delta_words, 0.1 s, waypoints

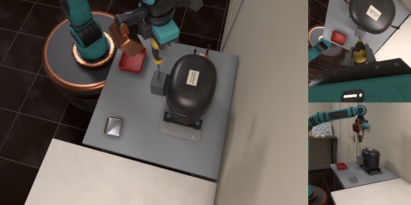R -2 548 372, 0 100 0, 46 -1 -89, 31. Camera 864, -2 93 37, 100 3 0

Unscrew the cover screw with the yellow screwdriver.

R right 1 near 2 cw 20 tipleft 1 close 10
